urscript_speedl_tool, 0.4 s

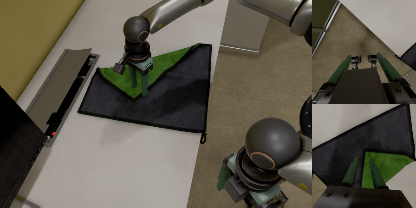R -56 749 640, -1 100 0, -76 -1 65, 34. L 151 585 209, 0 100 0, -50 0 86, 80. Camera 798, 0 79 61, 100 0 0

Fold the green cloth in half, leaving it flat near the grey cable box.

speedl(in_tool([0.001, -0.004, 0.079, 0.00, -0.01, 0.03]), a=5) # right
rq_move(147) # right
speedl(in_tool([0.000, 0.000, 0.000, 0.00, 0.00, 0.00]), a=5) # left
rq_move(0) # left
